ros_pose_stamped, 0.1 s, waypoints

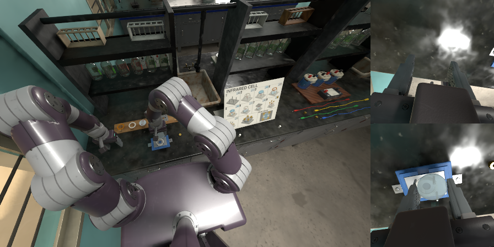R 400 48 71, 2 0 -100, 0 -100 0, 49. L 373 307 114, -1 0 -100, -1 -100 0, 58. Base. Camera 10 -15 775, 52 -13 -84, -24 -97 0
right_pose: {position: {x: 0.4005, y: 0.0478, z: 0.0705}, orientation: {x: 1.000, y: 0.000, z: 0.008, w: 0.002}}
right_gripper: {position: 0.0487}
left_pose: {position: {x: 0.3732, y: 0.3072, z: 0.1139}, orientation: {x: 1.000, y: -0.003, z: -0.004, w: 0.002}}
left_gripper: {position: 0.0577}
base: {forward: 0.0000, left: 0.0000, turn_left: 0.000}

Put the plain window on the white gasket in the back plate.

right_pose: {position: {x: 0.3805, y: 0.0636, z: 0.0683}, orientation: {x: 1.000, y: 0.000, z: 0.000, w: 0.000}}
right_gripper: {position: 0.0450}
left_pose: {position: {x: 0.3738, y: 0.3066, z: 0.1145}, orientation: {x: 1.000, y: 0.000, z: -0.001, w: 0.000}}
base: {forward: 0.0008, left: 0.0005, turn_left: 0.000}
